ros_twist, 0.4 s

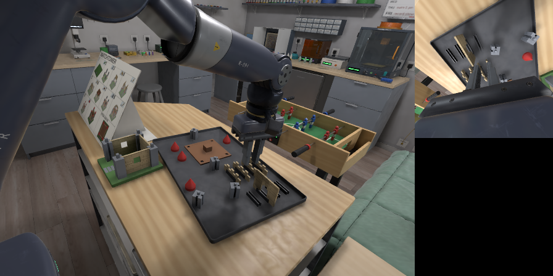R 623 6 114, 0 2 -100, -95 31 0, 17. Base. Camera 238 -267 429, 56 66 -50, 78 -62 6

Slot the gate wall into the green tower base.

twist: {linear: {x: 0.058, y: -0.096, z: -0.054}, angular: {x: -0.04, y: 0.01, z: 0.28}}
gripper: {position: 0.017}
cmd_vel: {linear: {x: 0.000, y: 0.000}, angular: {z: 0.000}}
